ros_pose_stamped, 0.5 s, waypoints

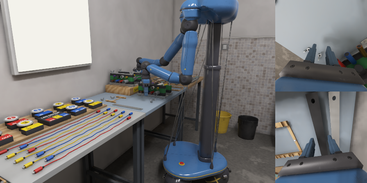R 553 -482 48, 0 0 -100, 94 -34 0, 45. L 389 135 62, 0 0 -100, 26 -97 0, 34. Base. Camera 149 1674 456, 19 -95 -23, -98 -19 -1
right_pose: {position: {x: 0.5533, y: -0.4818, z: 0.0480}, orientation: {x: 0.819, y: 0.573, z: 0.001, w: 0.002}}
right_gripper: {position: 0.0446}
left_pose: {position: {x: 0.3888, y: 0.1349, z: 0.0617}, orientation: {x: 0.991, y: 0.131, z: 0.001, w: 0.000}}
left_gripper: {position: 0.0336}
base: {forward: 0.0000, left: 0.0000, turn_left: 0.000}

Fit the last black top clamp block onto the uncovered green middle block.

right_pose: {position: {x: 0.5528, y: -0.4810, z: 0.0232}, orientation: {x: 0.817, y: 0.577, z: 0.001, w: 0.001}}
left_pose: {position: {x: 0.3890, y: 0.1349, z: 0.0613}, orientation: {x: 0.991, y: 0.131, z: 0.000, w: 0.000}}
